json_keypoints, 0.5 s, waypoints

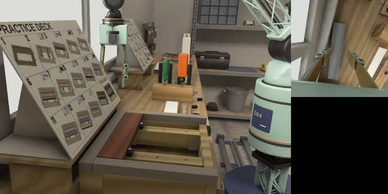R 849 -152 111, -1 0 -100, -94 34 0, 69. Base. Camera 1155 1000 388, -35 -89 -28, -93 36 3
{"arm": {"points": [849.5, -152.3, 230.9, 890.9, -167.8, 110.7, 806.8, -137.1, 111.1]}, "base": [0.0, 0.0, 0.000]}

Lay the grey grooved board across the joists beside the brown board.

{"arm": {"points": [871.4, -128.6, 208.9, 912.9, -144.1, 88.8, 828.8, -113.5, 89.1]}, "base": [-0.1, 0.0, 0.000]}
